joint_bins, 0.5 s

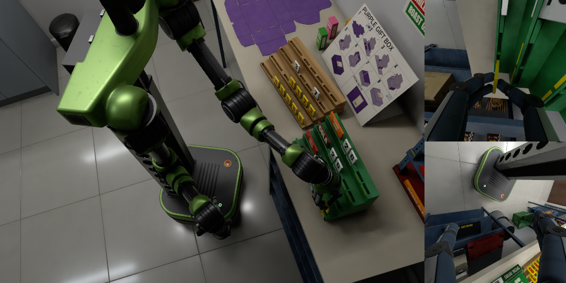R joints 42 -12 135 4 -110 -162, 279 -347 925, -17 46 -87, -52 71 48, 126, tips 0 -75 146, 12 74 147, -12 74 147. L joints -41 47 54 -29 -70 -104, 661 -249 971, 13 -33 -94, 91 42 -2, 1, tips 0 9 145, 12 -8 146, -12 -9 146. Torso joints 634. Base. Camera 497 -622 2210, -22 41 -89, 97 19 -15

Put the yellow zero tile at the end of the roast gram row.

128 128 128 128 128 128 255 128 128 128 128 128 128 128 128 128 128 128 128 127 129 129 0 128 128 128 128 128 128 128 128 128 128 128 128 128
